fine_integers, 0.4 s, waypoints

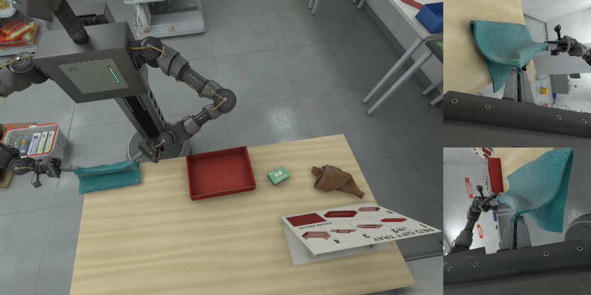R 428 -207 68, 11 95 -30, 18 -32 -93, 3. L 427 74 68, 15 -89 -42, -46 -44 77, 3. Base. Camera 904 444 995, -45 5 -89, 16 99 -2
42788,-20663,6767,-18843,-936,-2306,325,42704,7429,6763,20007,-3937,4604,332,0,0,0

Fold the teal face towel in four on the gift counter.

43380,-20759,8367,-19252,1134,-919,371,43297,7333,8163,20425,-995,2682,477,1,0,4
